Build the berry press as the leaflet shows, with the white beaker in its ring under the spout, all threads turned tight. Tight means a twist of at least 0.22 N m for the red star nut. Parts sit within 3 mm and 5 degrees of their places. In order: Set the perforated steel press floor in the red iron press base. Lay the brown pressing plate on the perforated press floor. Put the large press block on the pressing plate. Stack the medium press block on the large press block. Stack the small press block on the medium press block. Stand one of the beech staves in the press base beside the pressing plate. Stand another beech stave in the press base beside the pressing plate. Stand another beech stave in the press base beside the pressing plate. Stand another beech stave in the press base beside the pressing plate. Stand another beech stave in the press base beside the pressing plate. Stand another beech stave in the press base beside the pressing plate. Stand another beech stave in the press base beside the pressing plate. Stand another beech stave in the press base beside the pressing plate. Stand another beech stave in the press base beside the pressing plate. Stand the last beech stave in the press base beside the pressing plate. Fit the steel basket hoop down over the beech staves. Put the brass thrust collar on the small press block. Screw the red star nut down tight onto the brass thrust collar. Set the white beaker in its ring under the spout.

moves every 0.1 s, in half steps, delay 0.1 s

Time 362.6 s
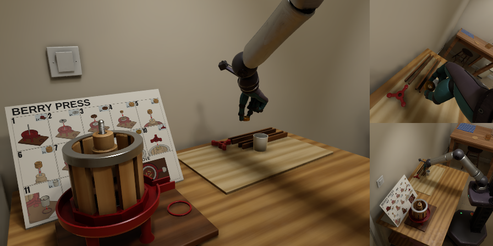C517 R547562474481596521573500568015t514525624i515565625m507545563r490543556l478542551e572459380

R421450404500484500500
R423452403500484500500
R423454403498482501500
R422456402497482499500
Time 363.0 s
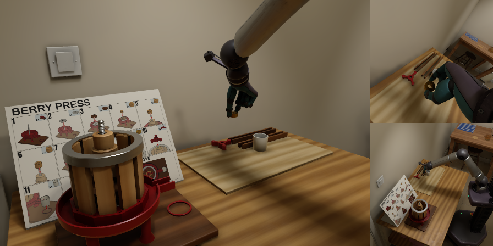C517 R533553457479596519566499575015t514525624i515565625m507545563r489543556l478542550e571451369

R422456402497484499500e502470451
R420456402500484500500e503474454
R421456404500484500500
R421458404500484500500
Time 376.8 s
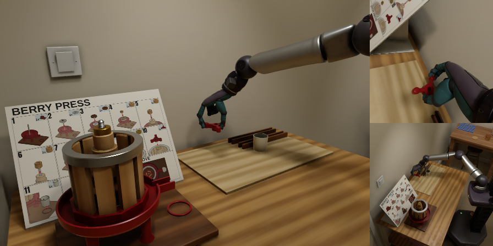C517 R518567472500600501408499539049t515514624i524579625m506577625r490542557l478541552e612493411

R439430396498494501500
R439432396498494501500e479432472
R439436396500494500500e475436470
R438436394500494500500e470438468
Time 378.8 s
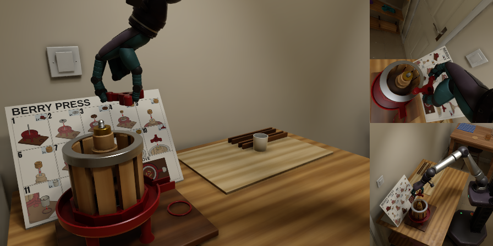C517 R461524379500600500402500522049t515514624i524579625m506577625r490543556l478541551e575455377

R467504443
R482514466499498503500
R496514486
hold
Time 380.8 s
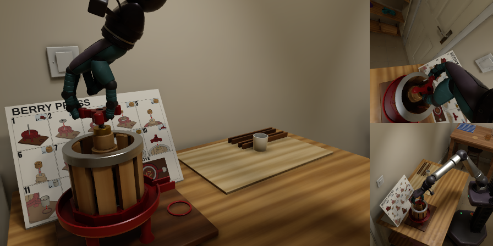C517 R455530370499600497406500534049t516514624i524579625m506577625r490543556l478542551e568455372

R507498506500546500500
R507498506500548500500
R507498506500548500500
R507498506500548500500
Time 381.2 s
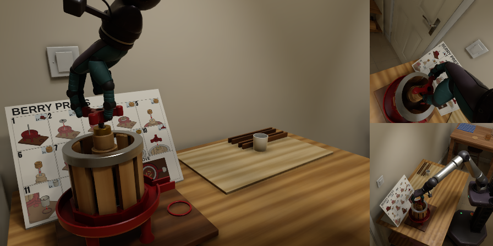C517 R455530371499600497418500557049t515514624i524579625m506577625r490543556l478542551e565452363

R507498506502546499500
R507498506502546499500
R509498505500546500500
R508498503500542500500
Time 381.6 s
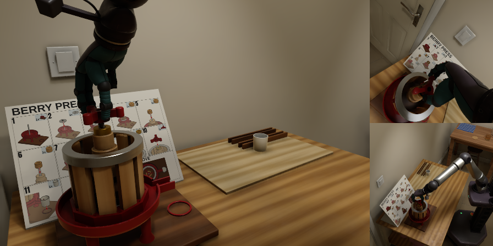C517 R456530371498600498437500578049t515513624i524579625m506577625r490543556l478542551e561451357

R506498504500534500500e479510488
R505498502500524500500
R505498502500514500500
hold
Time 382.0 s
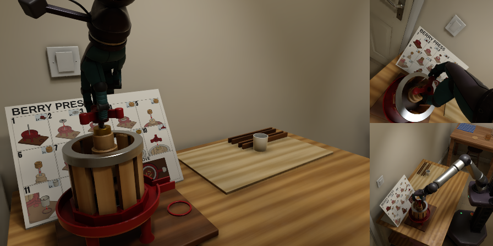C517 R456530372498600499452500587049t515513624i524578625m506577625r490543556l478542551e559452355

hold
hold
R501498502501500497500t501510499i499495499m500497499
R499498503502500495500t500502500i500499500m500499500
R492498502t500499500i500502500m500502500
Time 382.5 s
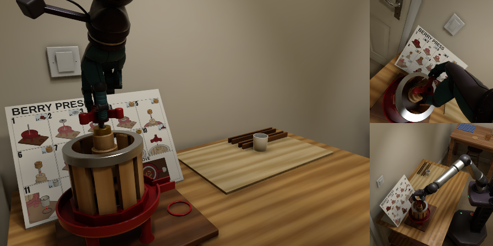C517 R456530372499600499452500588050t515512624i524578625m506576625r490543556l478542551e558453354

R486498498t500497500i500504500m500504500
R475498498t500495500i500508500m500509500r500500501l500500501
R465500501t501485500i500517500m500519500r500500503l501498503
R457500516t501484499m500516500r500499503l501497504
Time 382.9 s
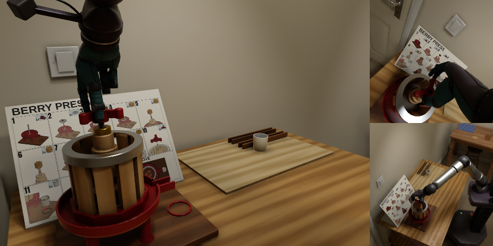C517 R452530372500600500452501588068t514503624i524587626m506586625r490543557l478542552e554456354

R452500531t502487499r500498506l500499504
R465498553r500499504l500500502
R488498569t503499500r500500504l500500502
R524498571t502503501r500500502
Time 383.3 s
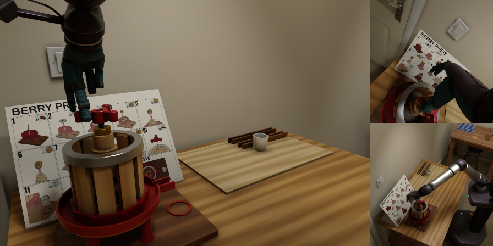C517 R445530378501600499452501588094t515488622i524596625m506596625r490541562l478540556e549462356

R553500557t500506502r500500502l500500502
R573498526t497507502r500500502e555458519
R579500490t494505501r500500502l501500502
R562498454t493503500
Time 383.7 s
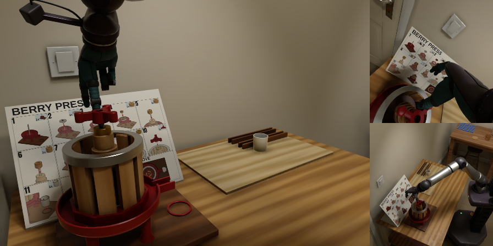C517 R455530386500600500453500588085t518496625i524597625m506596625r490541565l478540558e557456360

R535500431r500499501
R494500426t497499499l500499501
R463500438t499497499
R438502467t500496499
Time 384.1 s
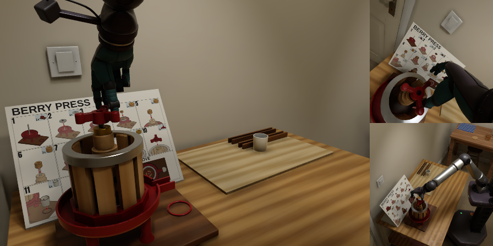C517 R458530376500600500452500588082t512500625i524597625m506596625r490540566l479539559e558453355

R429500499t502496499
R442500536t504498500
R462498561
R501498574t504502501e498518534
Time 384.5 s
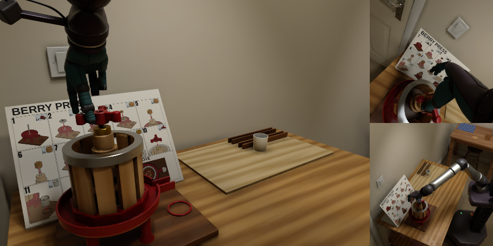C517 R445531378501600499452501588089t514492623i524597625m506596625r490540566l478539560e549462356

R534498570t502504501
R564498543t501505501
R578498511t498505501
R571500472
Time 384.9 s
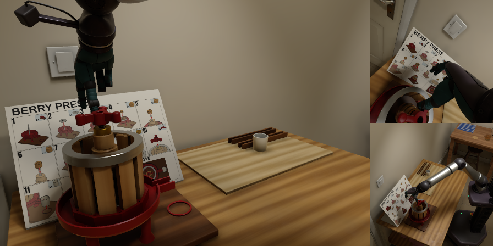C517 R453531386500600500452500588083t519498625i524597625m506596625r490540566l478539560e556457360

R551500444t496500500
R516500429
R482500427t498496499
R450500448t499495499e452532487
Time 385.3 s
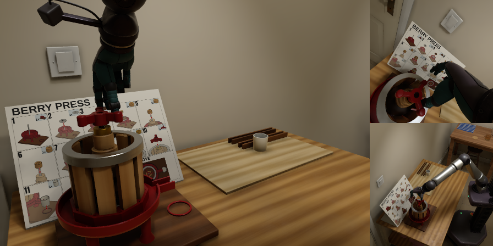C517 R458531376500600500452500588081t513500625i524597625m506596625r490540566l478539560e559453355

R433500478t501495499e439550497
R433500517e442556509
R448500550t503499500
R482500570t504501500
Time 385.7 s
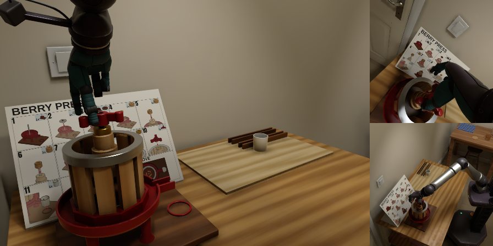C517 R447531375500600499452501588088t512494623i524597625m506596625r490540566l478539560e549461356

R515500575t503502501
R549498559t502504501
R570498534t499504501
R576498494t497504501
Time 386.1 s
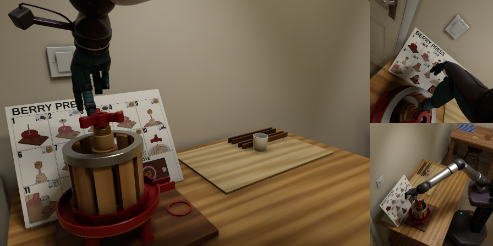C517 R450532386500600499452501588086t519495624i524597625m506596625r490540566l478539560e554459360

R568500460t495501500
R535500433e521474479
R503500424t497497499e493496479
R466500436t499496499
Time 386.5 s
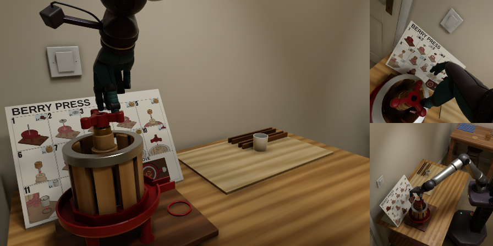C517 R459532378500600500452500588082t513500625i524597625m506596625r490540566l478539560e559453357

R440500460
R430500497t502496500
R435500530
R464500561t504500500
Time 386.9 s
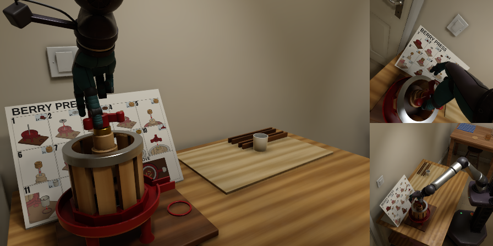C517 R447532375500600499452501588089t512493624i524597625m506596625r490540566l478539560e550460355

R494500573
R532498569t502504501
R558496550t500505501
R575498514e557454514
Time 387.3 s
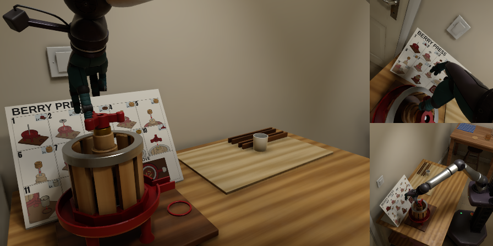C517 R449532386500600499452501588086t519495624i524597625m506596625r490540566l478539560e552460359

R577500480t497503500e555452499
R555500453t496500500e538462487
R532498441
R507498444t497497500
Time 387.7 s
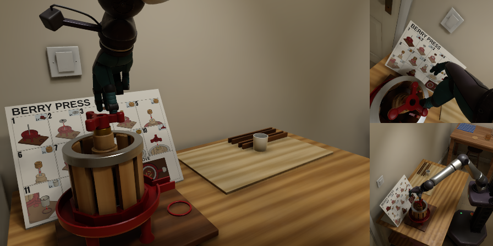C517 R460533380500600500452500588081t515500625i524597625m506596625r490540566l478539560e560453358

R495500456t499496499
R495500474t499495499
Rt501495499
hold
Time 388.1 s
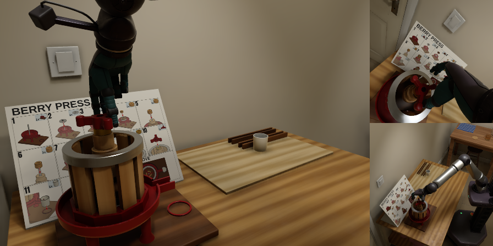C517 R459533375500600500452500588084t513498624i524597625m506596625r490540566l478539560e559453356

Rt502497500
hold
Rt503498500
hold
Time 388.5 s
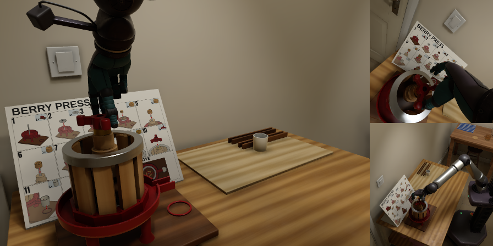C517 R458533375500600499452500588086t513495624i524597625m506596625r490540566l478539560e559453356

R503498501
R505498502t502500499
hold
hold
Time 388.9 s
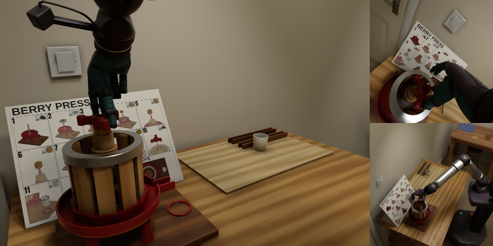C517 R459533375500600499452500588086t515496624i524597625m506596625r490540566l478539560e559452356

hold
R503498501t501500500
Rt501500501
R502498499
R497496495
R494496492t501501500
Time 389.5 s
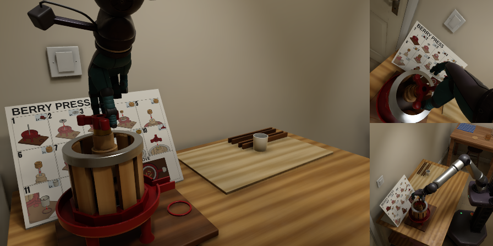C517 R459533375500600499452501588086t515495624i524597625m506596625r490540566l478539560e559453356

R491496491t501501500
R492498493
R492498493
R492498493
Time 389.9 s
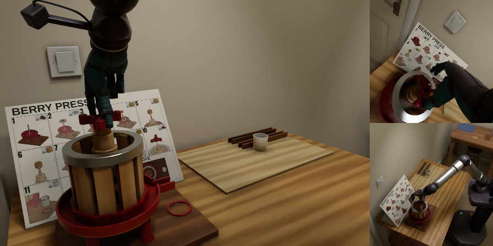C517 R457533373500600500452500588085t515497624i524597625m506596625r490540566l478539560e557453355

R492498493
R493498494
R491498495
R491498495
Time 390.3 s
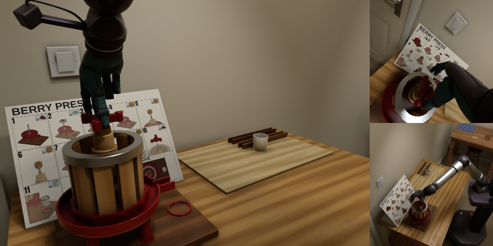C517 R455533372500600500452500588084t513497624i524597625m506596625r490540566l478539560e556455355

R489498494t504499500
R489498496t505499500
R488498497t507499500
R488498497
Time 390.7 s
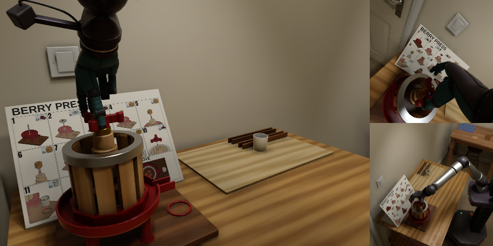C517 R453533372500600500452501588085t511496624i524597625m506596625r490540566l478539560e554456355

R488498497t509500501
R488498499t510501501
R490498498t512502501
hold
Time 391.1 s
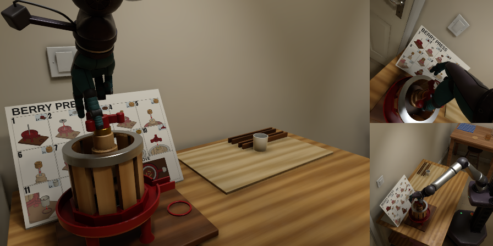C517 R451533372500600500451501587088t510493623i524597625m506596625r490540566l478539560e553457355

Rt514504502
Rt515505502
Rt516506502
Rt512504502i499495500m500495500
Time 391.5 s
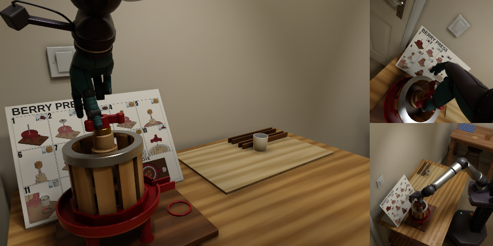C517 R451533372500600500451501587088t511493624i524597625m506596625r490540566l478539560e553457355

R499498494501504502500t506502501
R505496491501506502500t505502501i500495500m500495500
R507484490t505506501i500501500m500500501
R506470493t506510502i500499500m500499500r500500498l501501498
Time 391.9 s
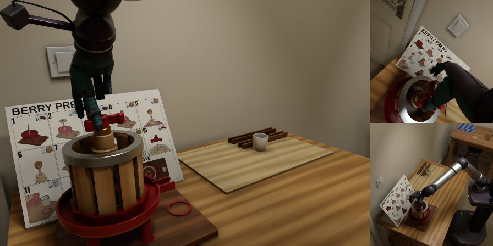C517 R451532372500600500452500588082t509494624i524591625m506591625r490540566l478539560e553457354

R514458507501500502500t505514502i500496501m500496500r500500497
R529456524500498500500t505516502i500493501m500493500r500500497l501501497e530480513
R554466550501494497500t504512501m500494500r500500497l501500497e551470525
R577480572503490497500t502509500i500495500m500495500r500500497e569462530
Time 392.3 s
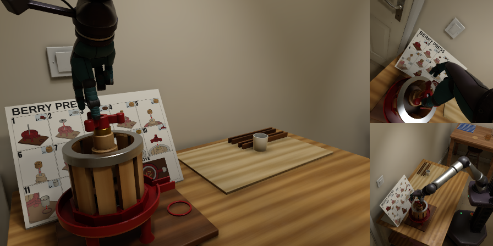C517 R455526375500600500451500587061t514511626i524586626m506586625r490540563l479540556e558453355

R592494585503486497500t501492498i500504499m500504500r500500503l500499503e580460530
R599504591503484497500t500491498r500500502e582462526
R602512592502484495500t500491499e579468523
R602516592502486495500r500500502e575474520
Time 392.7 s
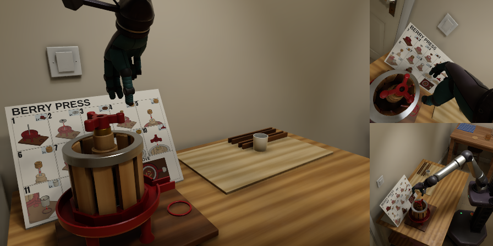C517 R472526391502600502443499582070t515504624i524590625m506590625r490540564l479539559e573446360

R602520592503486497500e571478520
R600522593503486497500e568484519
R600524593503486497500e564488519
R599526591503486497500e559492519
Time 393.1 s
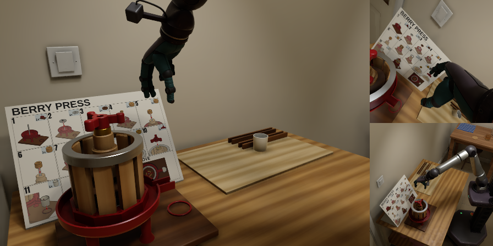C517 R489530407505600504436500577072t515503625i524590625m506590625r490540566l479539559e585442364

R599528591505486496500e557496522
R599530591505486496500e555500528
R599532591503486497500e554506532
R598534589503488497500e555512539
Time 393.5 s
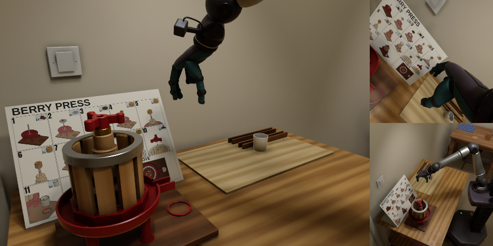C517 R504535422506600507430500572072t515503625i524590625m506590625r490540566l479539559e595442368

R598538589504488498500
R596538590504486498500
R595540588504486498500
R595540588503486497500
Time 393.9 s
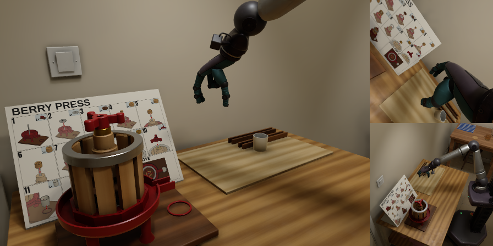C517 R523542440507599509424500565072t515503625i524590625m506590625r490540566l479539559e606446376

R595544588505488496500
R595544588505488497500e580556560
R594548585505486497500
R594550585504486498500
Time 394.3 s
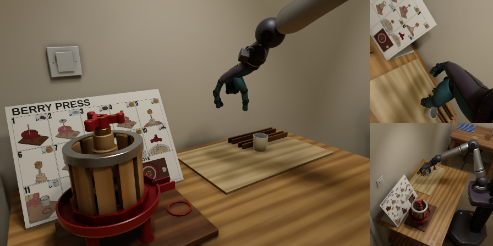C517 R540551456509599513419500559072t515503625i524590625m506590625r490540566l479539559e620455387

R593554583504486498500
R591558584504486498500
R587564579505486497500
R582570573505488497500
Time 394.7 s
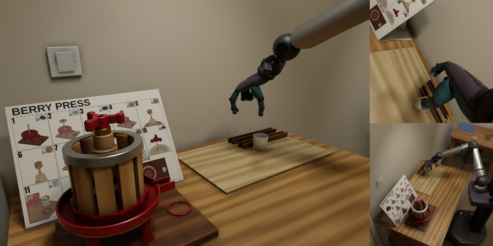C517 R556561471509598515414500551072t515503625i524590625m506590625r490540566l479539559e634471396

R567570560505490497500
R551564545504492498500e539582528
R530552528
R517540512
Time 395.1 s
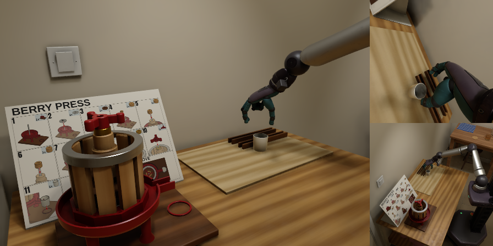C517 R566573480509598518412500547072t515503625i524590625m506590625r490540566l479539559e642485401

R506524504
hold
hold
hold
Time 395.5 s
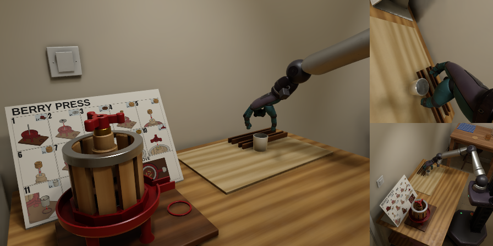C517 R567576481509598518411500547072t515503625i524590625m506590625r490540566l479539559e642488402

hold
hold
R498498496
R497498495
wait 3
